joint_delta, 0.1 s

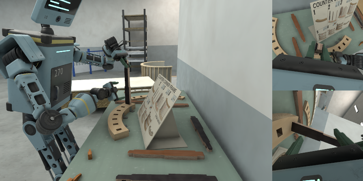R joints 39 22 -58 110 -147 23 -118, 424 93 148, 46 88 -15, -41 36 84, 100. L joints 74 39 -45 124 -122 91 36, 479 129 309, 58 -35 -74, -52 -85 0, 18. Torso joints 505. Base. Camera 643 -1041 471, -9 96 -27, 100 9 -2

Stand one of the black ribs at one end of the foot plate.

R503499502502499503500500 L500498497496501502500483 T499 B500500500
